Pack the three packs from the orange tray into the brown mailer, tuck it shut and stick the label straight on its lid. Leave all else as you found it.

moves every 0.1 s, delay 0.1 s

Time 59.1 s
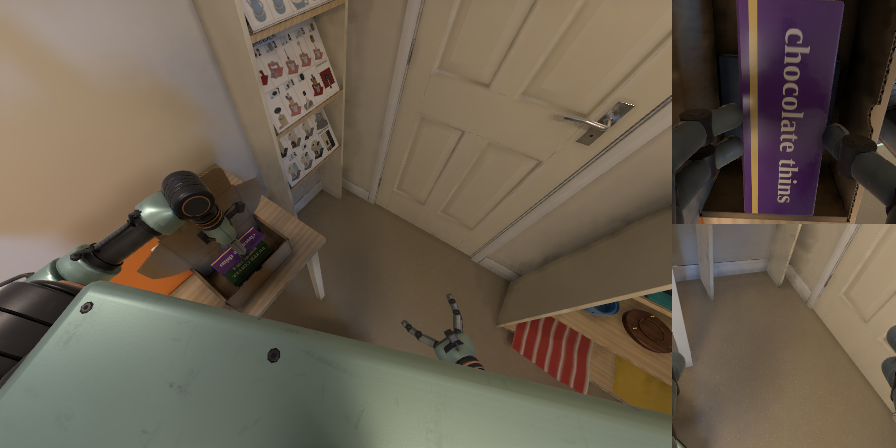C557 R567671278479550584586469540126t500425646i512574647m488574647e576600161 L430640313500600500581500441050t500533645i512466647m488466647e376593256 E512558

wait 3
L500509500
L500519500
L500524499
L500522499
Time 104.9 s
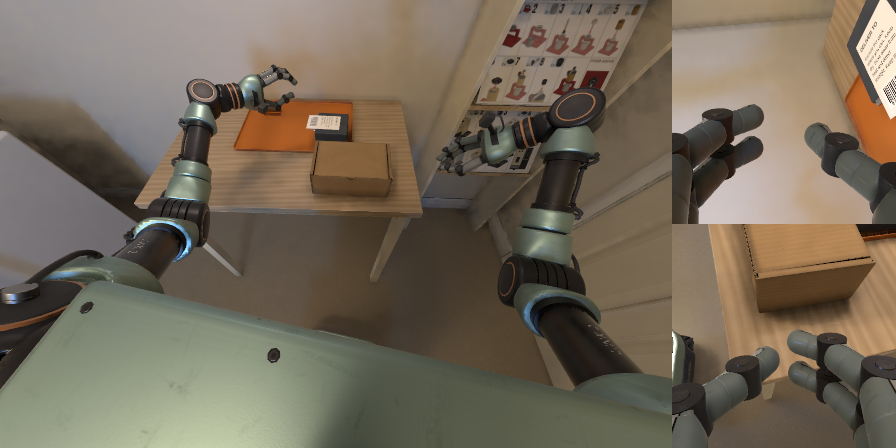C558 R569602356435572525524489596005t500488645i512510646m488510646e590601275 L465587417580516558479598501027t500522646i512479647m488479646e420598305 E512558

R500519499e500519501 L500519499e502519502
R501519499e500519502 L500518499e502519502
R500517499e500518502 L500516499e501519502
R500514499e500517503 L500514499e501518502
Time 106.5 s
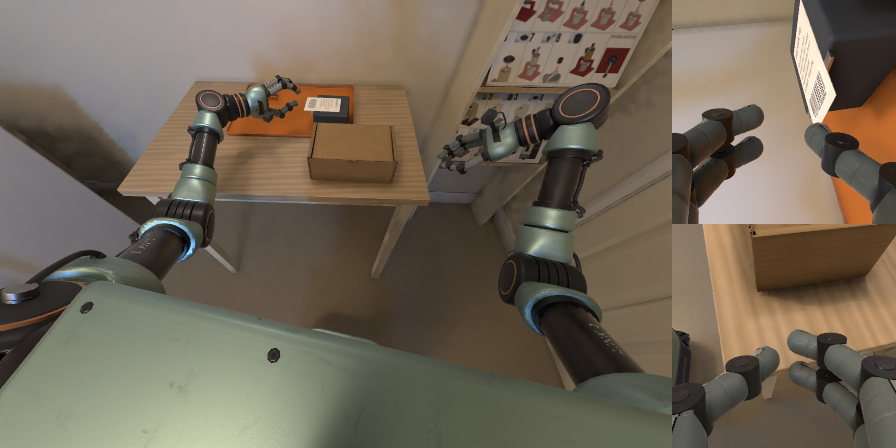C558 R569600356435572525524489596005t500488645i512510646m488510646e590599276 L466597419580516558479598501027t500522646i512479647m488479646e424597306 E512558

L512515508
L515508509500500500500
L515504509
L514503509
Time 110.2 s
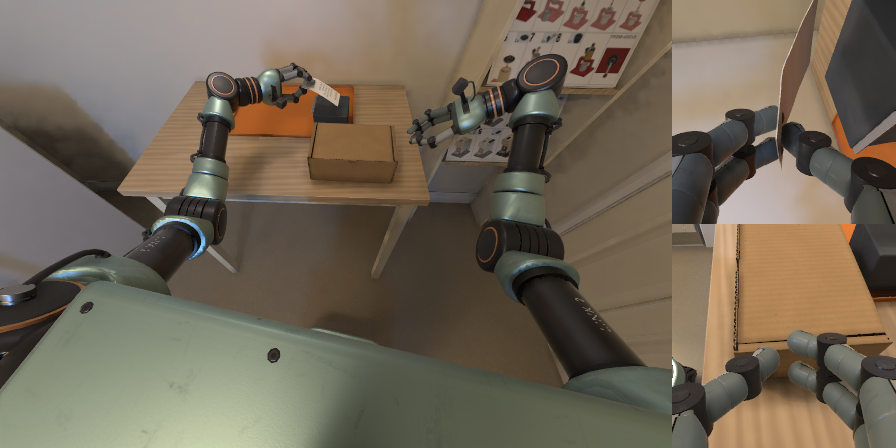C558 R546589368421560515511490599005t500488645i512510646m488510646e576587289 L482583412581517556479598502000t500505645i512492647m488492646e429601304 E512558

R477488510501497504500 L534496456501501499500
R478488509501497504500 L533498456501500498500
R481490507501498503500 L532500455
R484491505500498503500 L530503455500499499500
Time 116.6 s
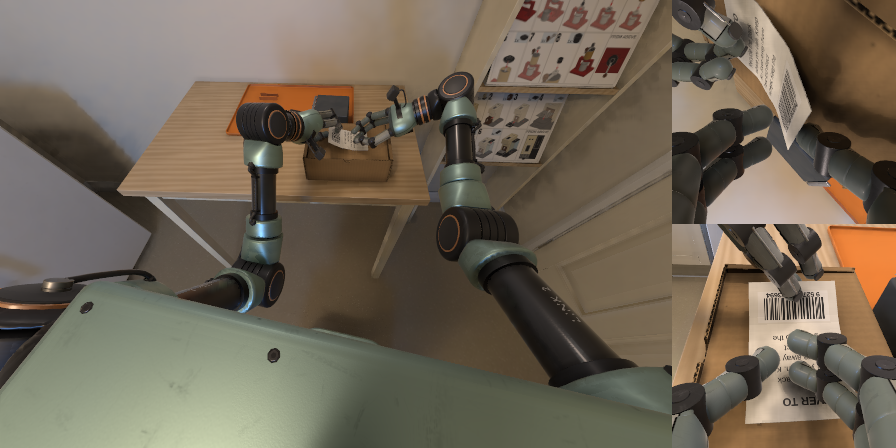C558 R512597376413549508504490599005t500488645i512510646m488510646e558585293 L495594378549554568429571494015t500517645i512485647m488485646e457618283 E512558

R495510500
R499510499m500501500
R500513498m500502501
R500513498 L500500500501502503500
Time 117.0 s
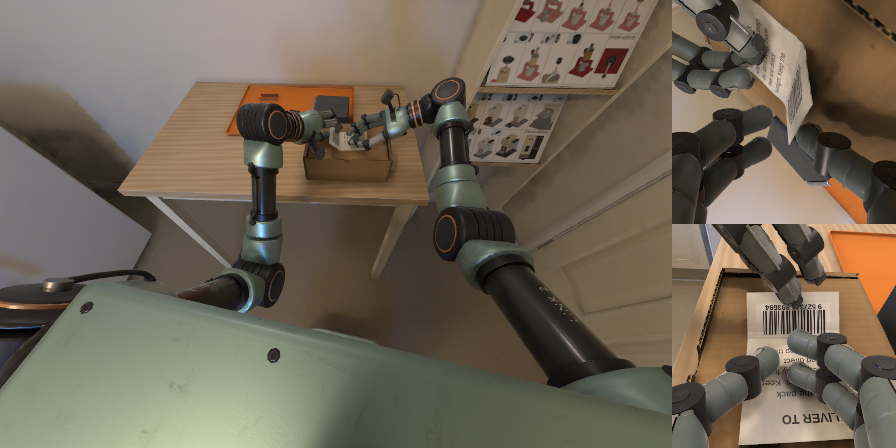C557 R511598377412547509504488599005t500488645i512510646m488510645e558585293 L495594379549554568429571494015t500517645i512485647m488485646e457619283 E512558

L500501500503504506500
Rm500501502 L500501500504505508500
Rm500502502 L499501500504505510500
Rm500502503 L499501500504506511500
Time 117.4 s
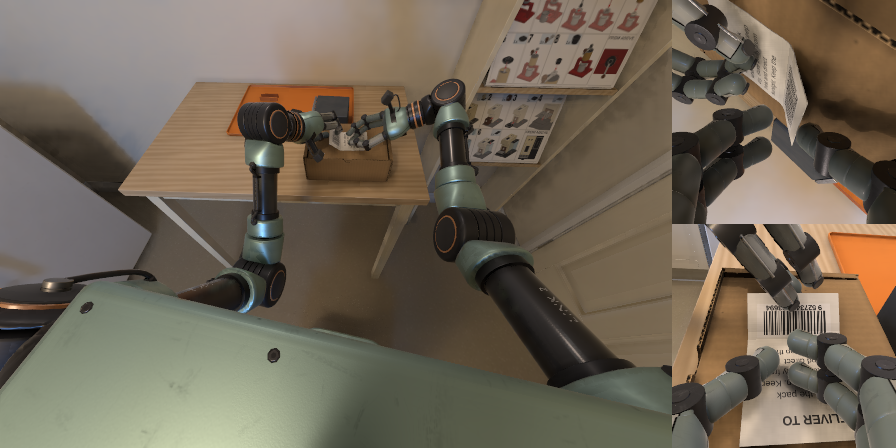C557 R511598377412547509504488599005t500488645i512510646m488510645e558585294 L494595379547556568421562503015t500517645i512485647m488485646e458618284 E512558

L500501500505506511500
L500501499505506511500
Rm500503503 L499501499504506511500
L499501500504505510500
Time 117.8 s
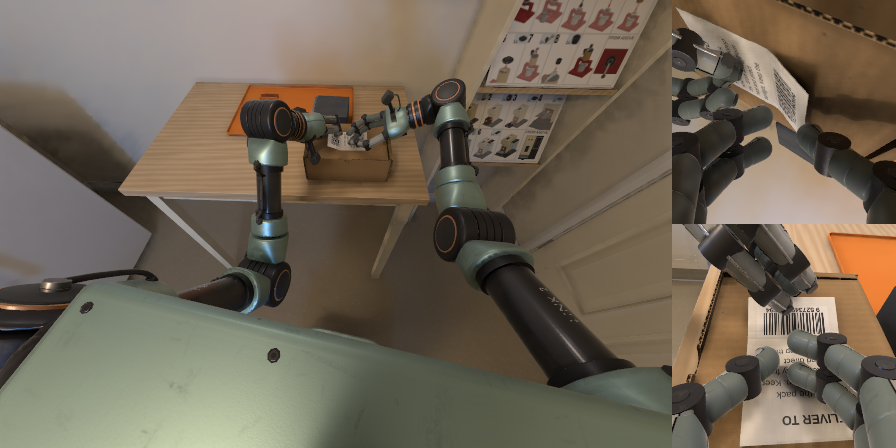C557 R511598377412547510504488599005t500488645i512510646m488510646e558585294 L494595378544559568413547514015t500517645i512485647m488485646e461617284 E512558

L499501500504505510500
Rm500504503 L498501500503504507500
L496500500502503505500
Rm500504503 L494501500501502503500
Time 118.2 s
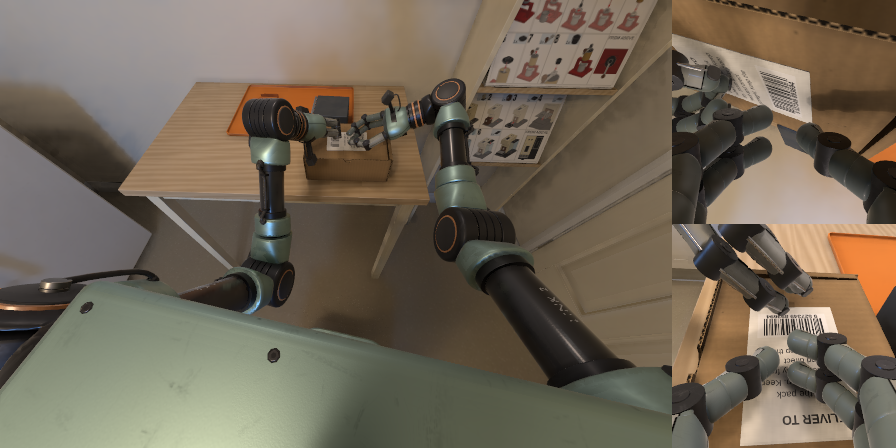C557 R511598377412547510504488599005t500488645i512510646m488509646e558585294 L493595378541561568409536522015t500517645i512485647m488485646e462617284 E512558

L493500501501501501500
Rm500505503 L493501501
L493501500500501501500
L493500500
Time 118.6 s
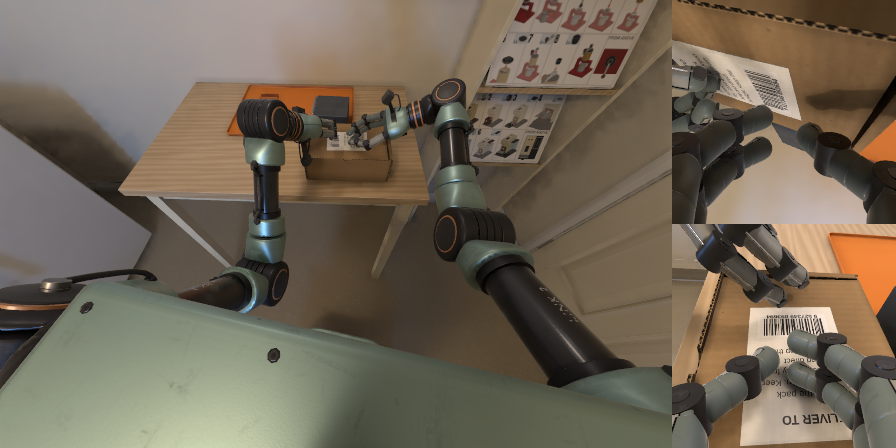C557 R511598377412547510504488599005t500488645i512510646m488510646e558585294 L491596378541561568409535524015t500517645i512485647m488485646e458618284 E512558

L494500501501501501500
L496500501
Rm500506503 L498500501500500500500
hold
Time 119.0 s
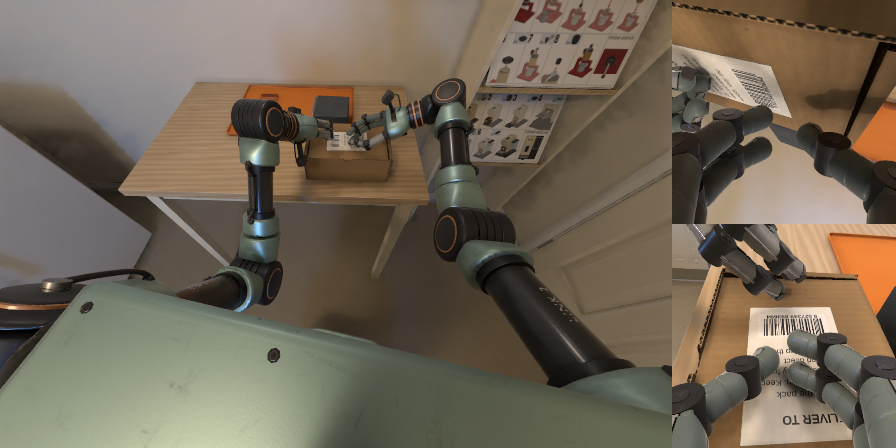C557 R511598377412547510504488599005t500488645i512510646m488510646e558585294 L489596378541560568409534525015t500517645i512485647m488485646e456618285 E512558

Rm500506504
hold
hold
Rm500507503 L500501501
R499514499m500507503 L500502503
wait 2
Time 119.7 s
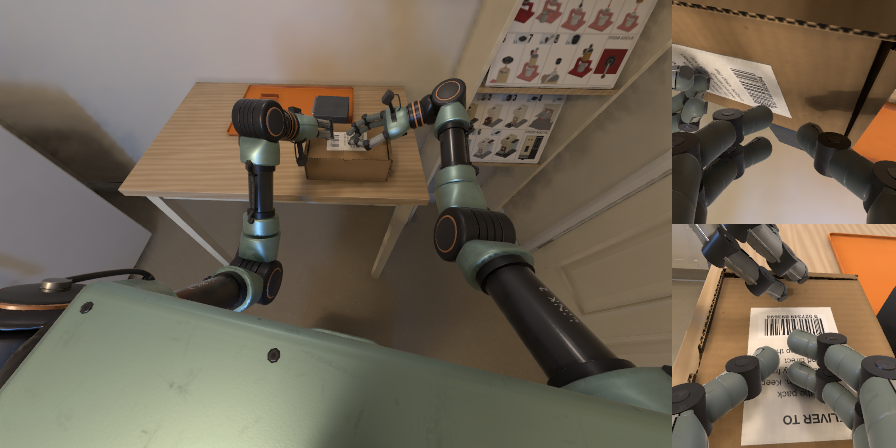C557 R511598377412547509504488599005t500488645i512510646m488510646e558585294 L489596378541560568409534525015t500517645i512485647m488485646e456618285 E512558

Rm500507504
Rm500508504
L498499501
L491493501498499499500
L487488501496498497500
L489491500491496494500
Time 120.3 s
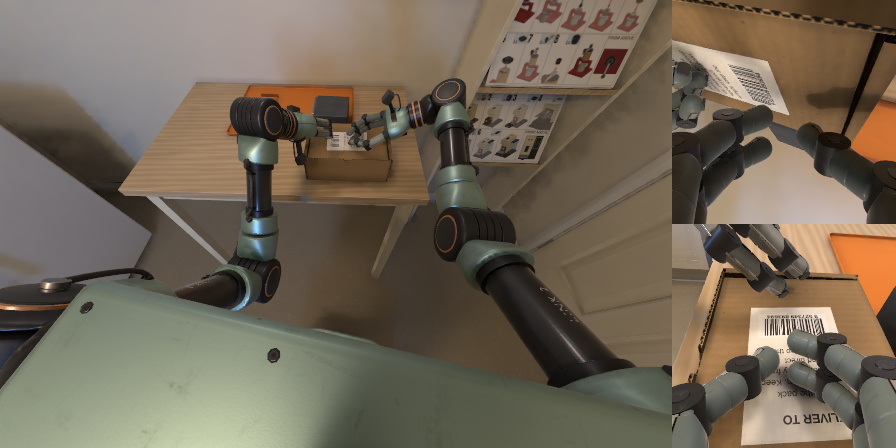C557 R511598377412547509504488599005t500488645i512510646m488510646e558585294 L487594378541561568409535523015t500517645i512485647m488485646e451617288 E512558

L495497499485494490500
L498500499481492488500
Rm500509503 L498501499480491487500
L498501498479491486500
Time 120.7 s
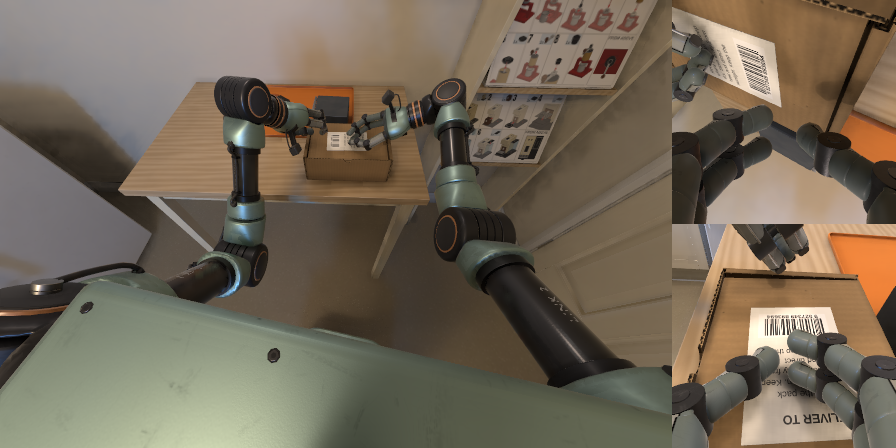C557 R511598377412547509504488599005t500488645i512510646m488510646e558585294 L485592377545569557415552504015t500517645i512485647m488485646e446612296 E512558

Rm500509504 L497501498479491486500
L497500498479491486500
L498501498479491486500
Rm500509504 L498501499479491486500
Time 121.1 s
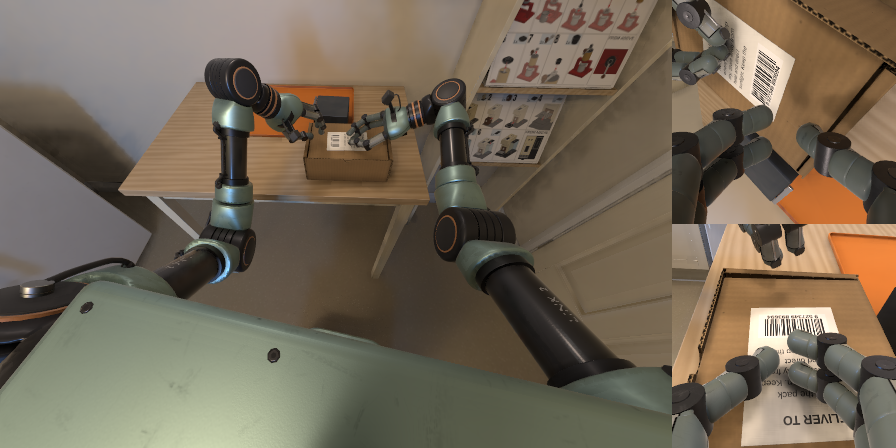C557 R511598377412547509504488599005t500488645i512510646m488510646e558585294 L484593376553574542428565475015t500517645i512485647m488485646e439608301 E512558

L498502499479491486500
L497501498479492486500
Rm500510504 L497501498480492486500
L498502498480491486500
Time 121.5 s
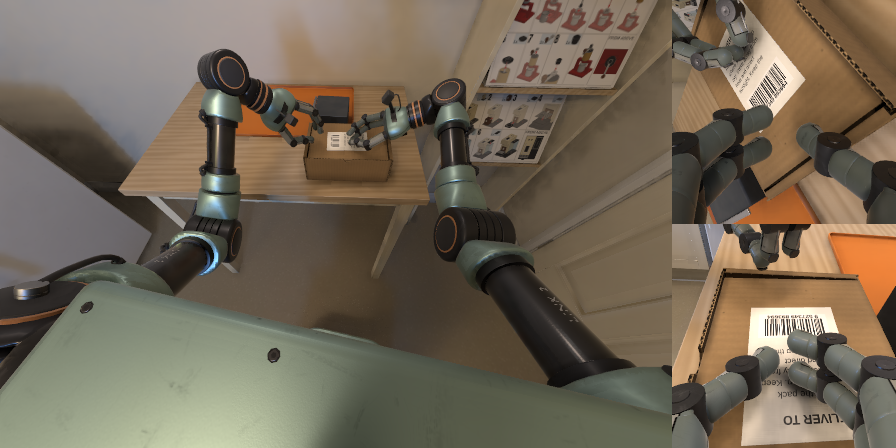C557 R511598377412547509504488599005t500488645i512510646m488510646e558585294 L483593374564572526448566446015t500517645i512485647m488485646e432605303 E512558

L498502498479491486500
L498502498479491486500
L498502498479491486500
Rm500510505 L497503498479491486500
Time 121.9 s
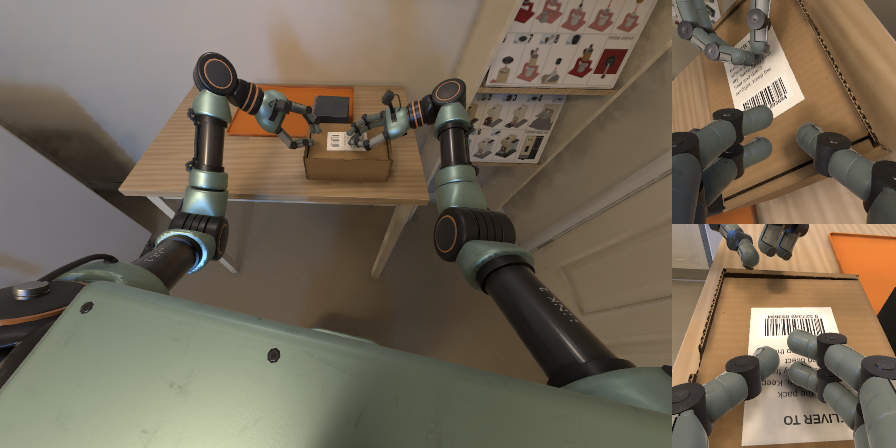C557 R511598377412547509504488599005t500488645i512510646m488510646e558585294 L483593373576564515470554421015t500517645i512485647m488485646e426604302 E512558

L498503498479491487500
L498502498481492487500
L498504498483493489500
L498510499488494492500
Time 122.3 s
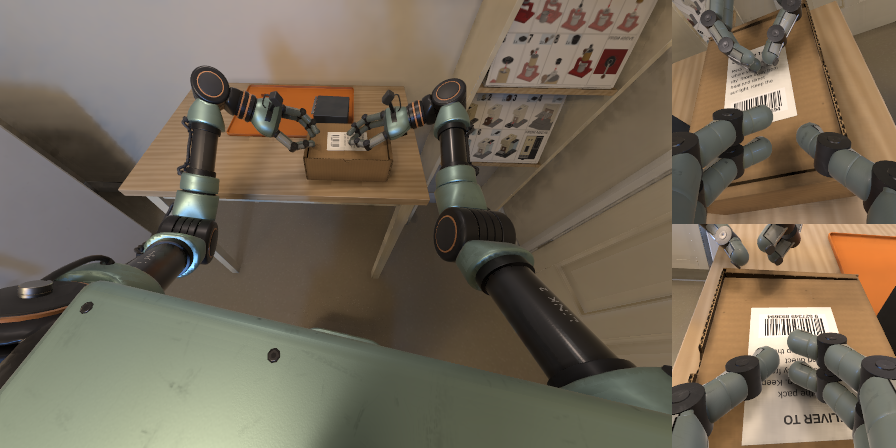C557 R511598377412547509504488599005t500488645i512510646m488510647e558585294 L482594371586551508490532406015t500517645i512485647m488485646e421605299 E512558

L500516500492496495500
L500519500496499497500
R500513499m500511504 L500517500
R502510499 L499511501
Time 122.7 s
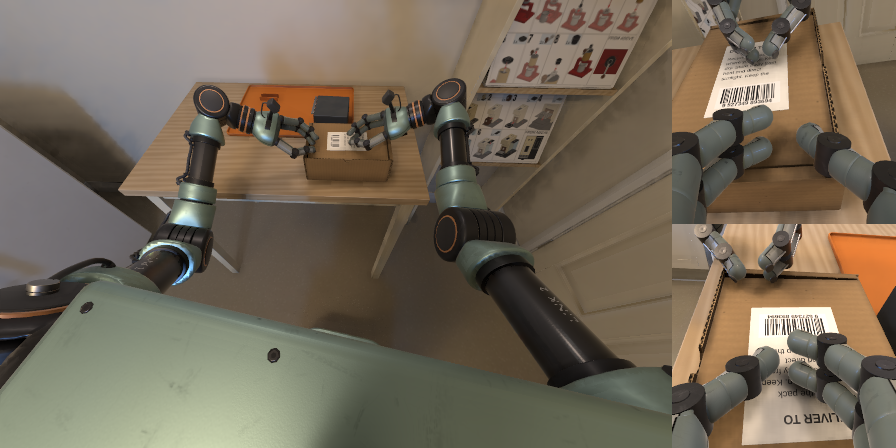C557 R511598377412547509504488599005t500488645i512510646m488510647e558585294 L482599371589545507496523403015t500517645i512485647m488484646e420607296 E512558

R504507499497500500500m500510504
R505506500498500501500 Lm500501501
R501506501498500501500m500506502 Lm500502501
R490506502498500501500
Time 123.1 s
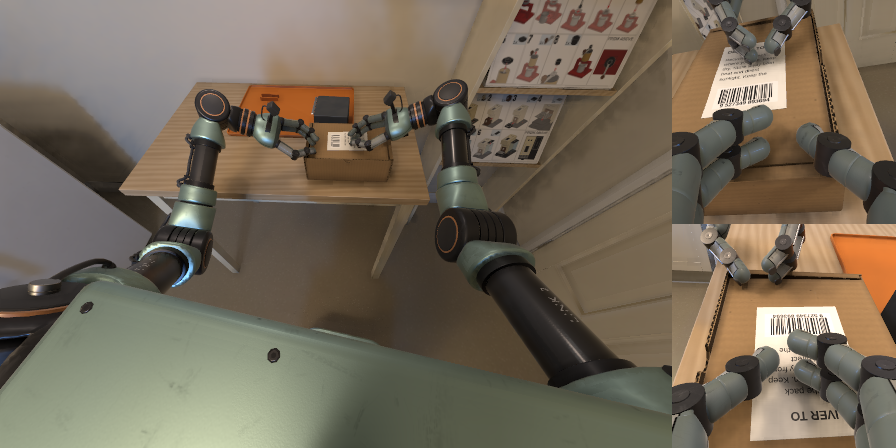C557 R512598376412546509504489599007t500488645i512510646m488514649e559586294 L482599371590544507496524403016t500517645i512485647m488484646e420607296 E512558

R478506502499500502500m500504501
R470506502499500502500
R470506502499500501500m500502501 Lm500501502
R471506505500500501500m500500501 L500511500
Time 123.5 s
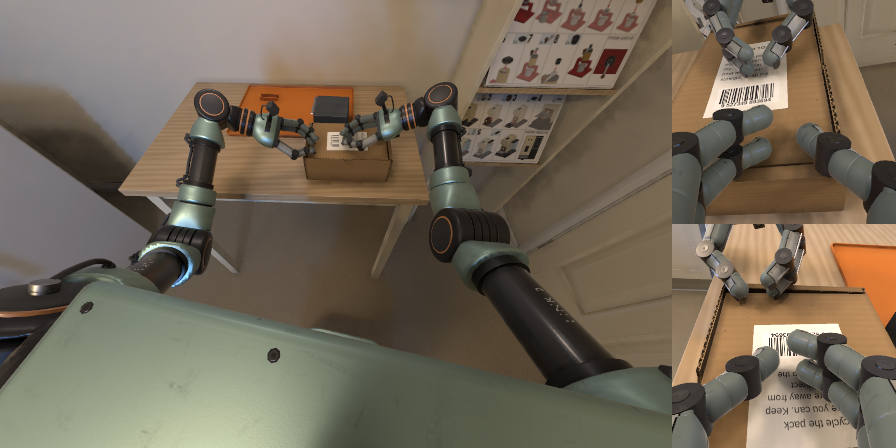C557 R503598377410543509504489599008t500488645i512510646m488516649e554585294 L482599371589544507496524403015t500517645i512485647m488485646e419607296 E512558

R477506509501500500500m500499500
R490506515503500499500m500499500
R504506518505500498500
R518506512
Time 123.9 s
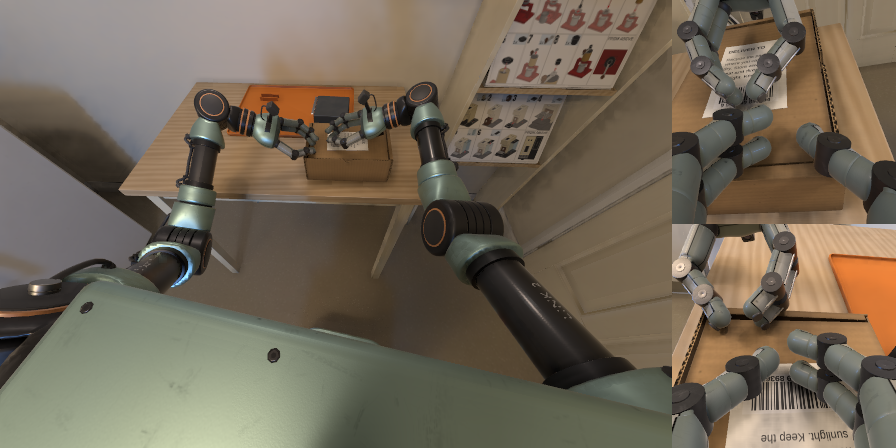C557 R497598381410543510504485599004t500488645i512510646m488508646e553577297 L482599371590544507496525403016t500517645i512485647m488484647e419607296 E512558

R527506505
R532506501
R532506500499501498500m500502500
R532506499m500500499
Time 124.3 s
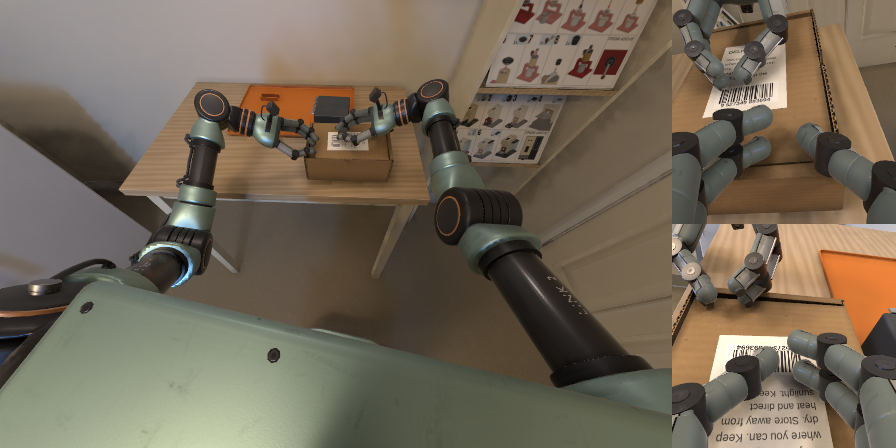C557 R507598383410543511504482598007t500488645i512510646m488514648e559577298 L482599371590544507496525403016t500517645i512485647m488484647e420607296 E512558

R531506498m500498499
R527506493497500499500m500496499
R522506487494500500500m500495498 Lm500501500
R513506480491500501500m500493498
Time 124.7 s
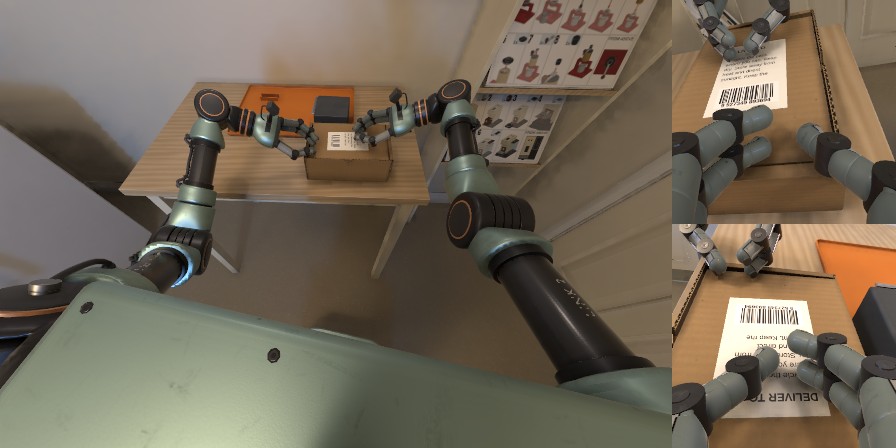C557 R517598381411544511504483599008t500488645i512510646m488517649e564581296 L482599371590544507496525403015t500517645i512485647m488484647e419607296 E512558

R504506475490500502500m500492497
R495506475490500502500m500490497
R488506480492500502500m500489496 Lm500501501
R480506490495499502500m500490497
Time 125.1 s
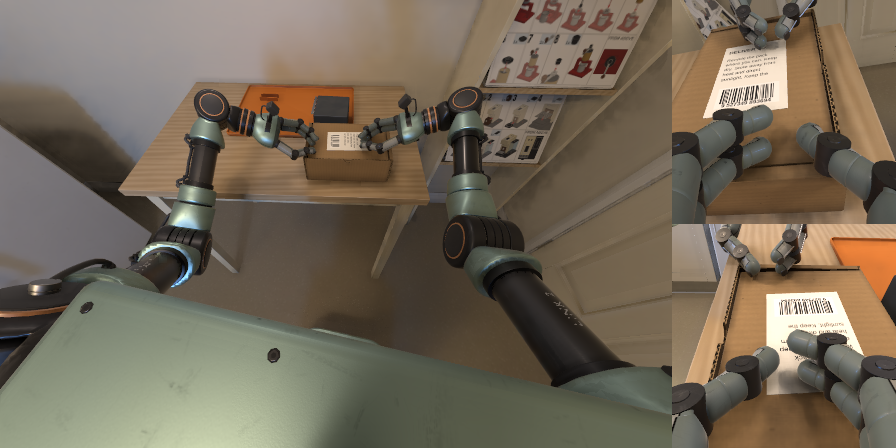C557 R518598371409542507505494600007t500488645i512510646m488514647e562592290 L482599371590544507496525403015t500517645i512485647m488484646e419607296 E512558

R474505498497499502500m500492498
R470505501498499502500
R471504501499500502500m500500501
R471503501499500502500m500504502
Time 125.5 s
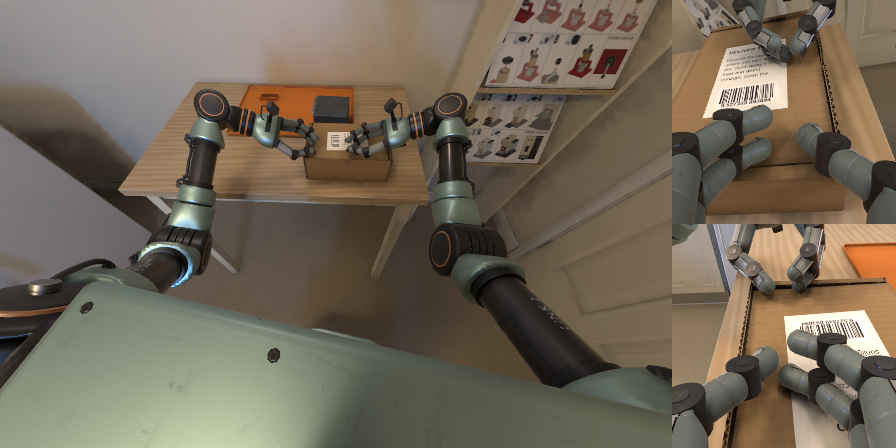C557 R507599370408539505504497600001t500488645i512510646m488502643e555592290 L482599371589544507496525403015t500517645i512485647m488484646e419607296 E512558

R473503502499500502500m500507504 Lm500501502
R478503502499500502500m500509504
R484503501m500511505
R493503501m500511505
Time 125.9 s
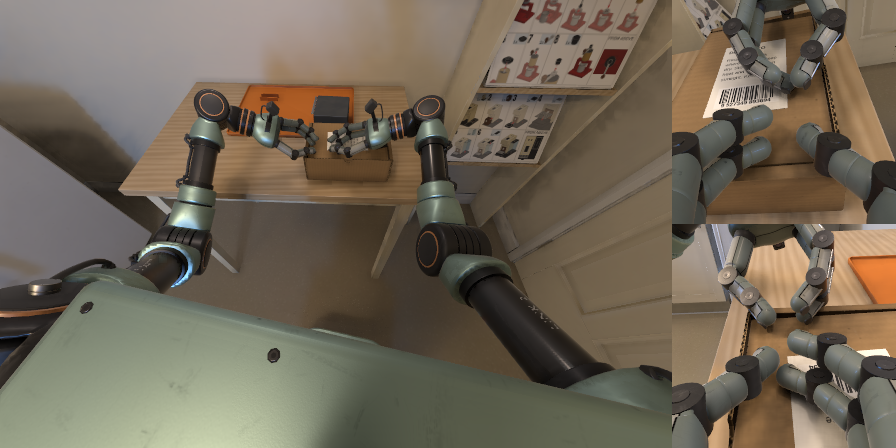C557 R497599370407536505504498600002t500488645i512510646m488503644e550591290 L482599371590544507496525403015t500517645i512485647m488484647e419607296 E512558

R498504501500500500500m500511505
Rm500512505
Rm500513505
R500502502t500495500i500505500m500519504 L500509501t500505501i500495500m500496501
R501493502t500487500i500514500m500531503 L500504501t500513501i500486500m500485501
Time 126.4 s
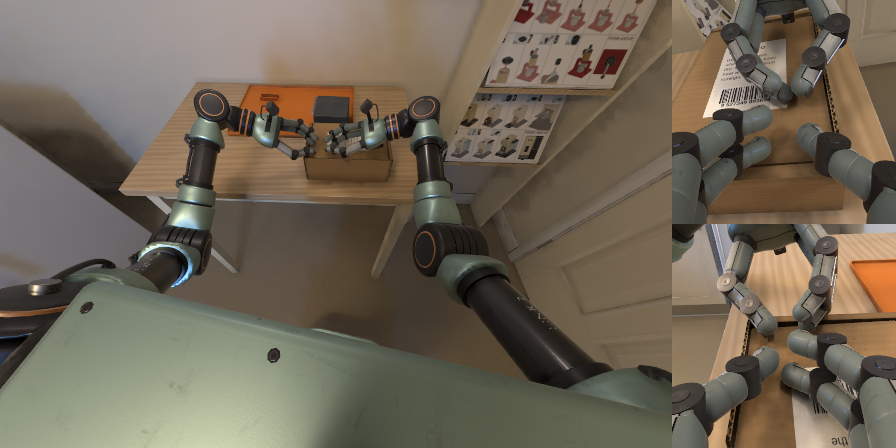C557 R495599370407536505504498600003t500488645i512511646m488506645e550591290 L482599371589544507496525403016t500517645i512485647m488484647e419607296 E512558

R505483500500501500500t500481500i500519500m500537501 L499496501t500517500i500483500m500478500
R516474495500503500500m500521499 L496486499499498502500m500475500
R528472489500505500500m500502498 L492475495500497501500m500487499
R538476484500506500500m500492499 L485473489500495500500m500499499
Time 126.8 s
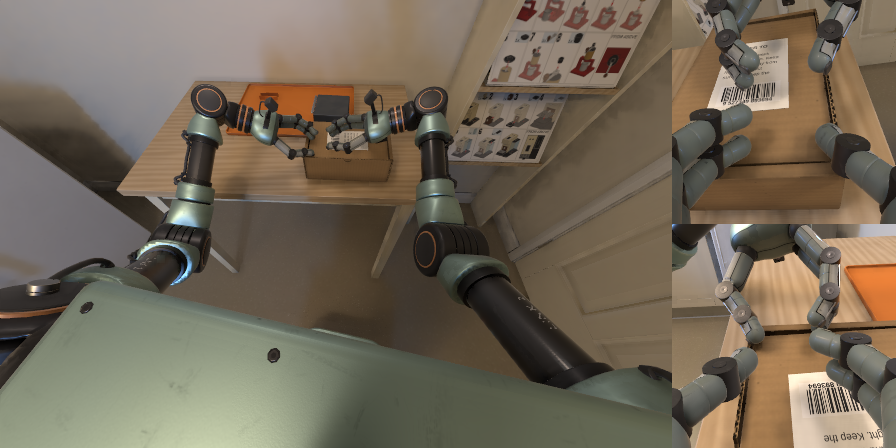C558 R500591368407536508507498600046t500470645i512528647m488540647e552593287 L481596370589546508497522403050t500533645i512469647m488464647e417605295 E512558

R544481483500507501500 L478476486500492500500m500504500
R544484484500507501500 L475479485500491500500m500504500
R545484484500507500500 L474480484500491500500
R546483484500507500500 L474480484500491500500
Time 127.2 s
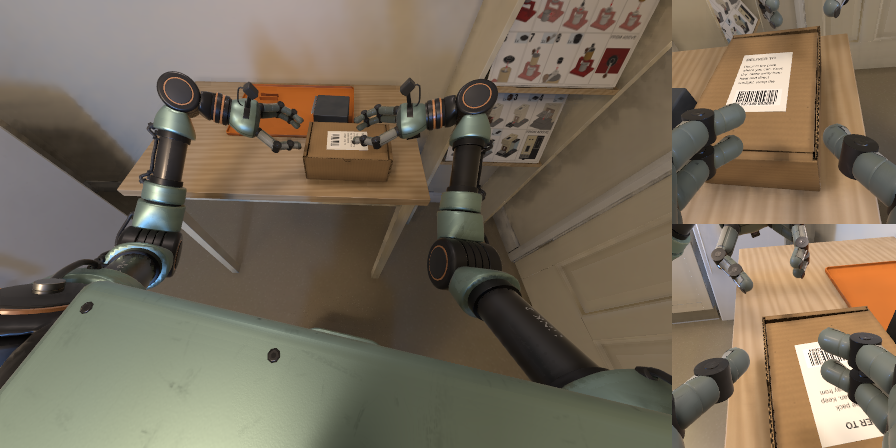C558 R519583363408536518518498598045t500469645i512530647m488532647e563600283 L471586365587546518509522403051t500534645i512467647m488466647e398600288 E512558

R544484484500507500500m500499500 L477482485500492499500m500501500
R541485485500507500500 L481485487500493499500
R535488487500506501500 L485488490500495500500
R524492492500504501500 L490492494501497500500
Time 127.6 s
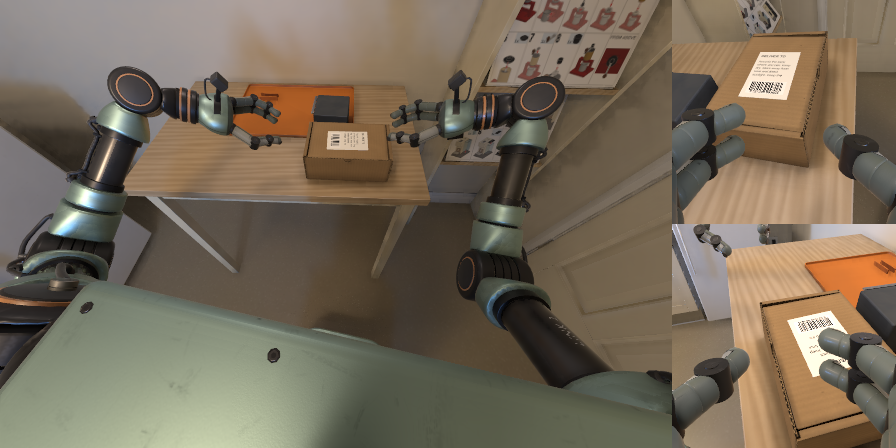C558 R537576357411536528529498596045t500469645i512530647m488531647e578603278 L461579360584546529520522405051t500535645i512467647m488467647e380585278 E512558

R514495495 L495495496500498500500
R506498498
R502499499
hold
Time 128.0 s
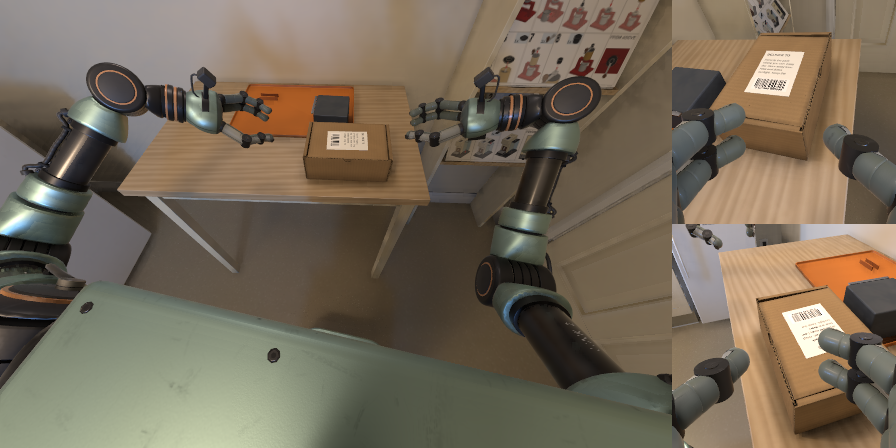C558 R542575355412536530531499595045t500469645i512530647m488531647e581603277 L459577359583546531523522405051t500535645i512467647m488467647e376581276 E512558

hold
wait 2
L500499498
L500498496
hold
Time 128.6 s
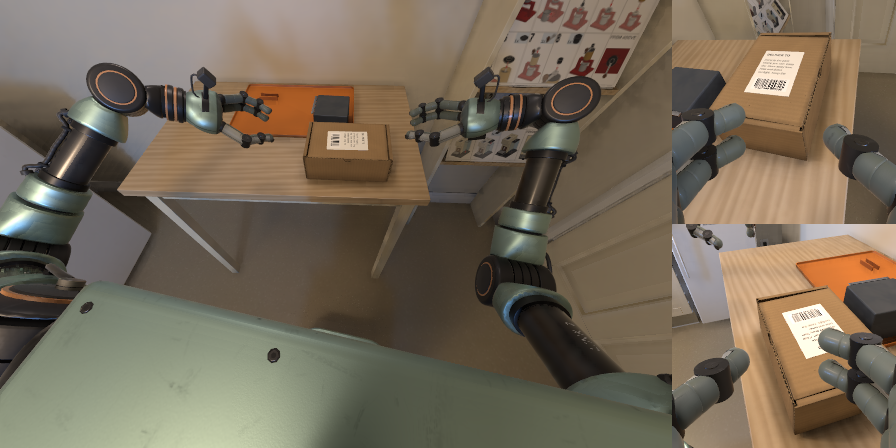C558 R542575355412536530531499595045t500469645i512530647m488531647e581603277 L459577358583546531523522405051t500535645i512467647m488467647e376580276 E512558

hold
hold
hold
hold
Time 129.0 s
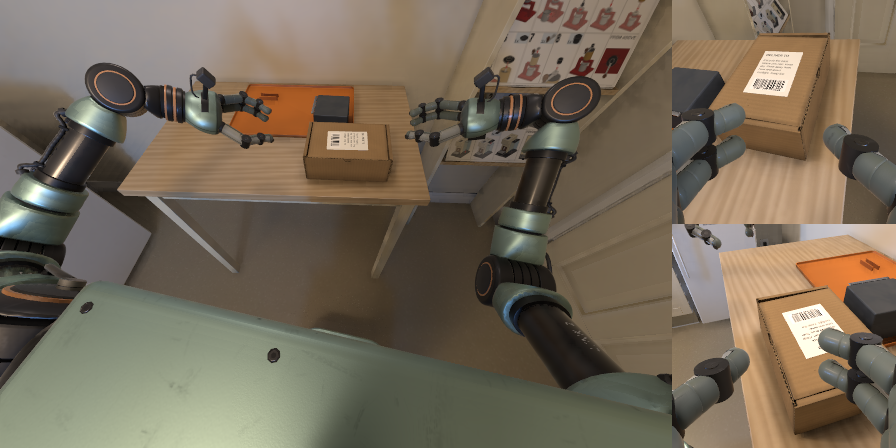C558 R542575355412536530531499595045t500469645i512530647m488531647e581603277 L459577358583546531523522405051t500535645i512467647m488467647e375580275 E512558

hold
hold
hold
hold
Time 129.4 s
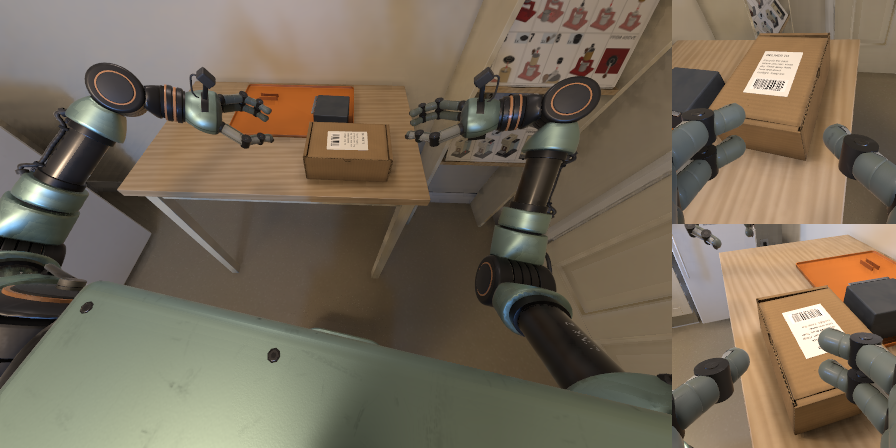C558 R542575355412536530531498595045t500469645i512530647m488531647e581603277 L459577358583546531523522405051t500535645i512467647m488467647e375580275 E512558

done
